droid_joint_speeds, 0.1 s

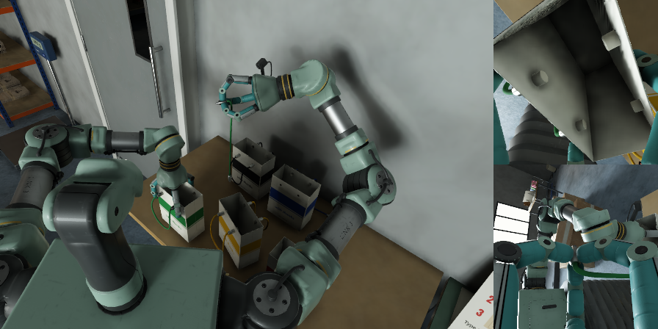R joints 90 43 -55 87 -70 84 -58, 519 -90 1371, 0 94 -34, -9 -34 -94, 7, tips 0 -12 132, 9 5 132, -10 6 132. L joints 92 21 -98 97 -119 99 6, 493 57 1012, -1 0 -100, 77 -64 -1, 111, tips 0 62 146, 56 -32 147, -55 -32 147. Torso joints 453. Base. Camera -170 -163 1801, 73 0 -68, 5 -100 6

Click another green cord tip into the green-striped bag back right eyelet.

[0.00, 0.00, 0.00, 0.00, 0.00, 0.00, 0.00, 0.96, 0.000, 0.000, 0.000, 0.000, 0.000, 0.000, 0.000, 0.000, 0.000, -0.02, 0.01, -0.01, 0.00, -0.01, -0.02, 0.00, 0.26, 0.000, 0.000, 0.000, -0.014, 0.009, 0.000, 0.009, 0.015, 0.000, 0.000, 0.000, 0.000, 0.00]
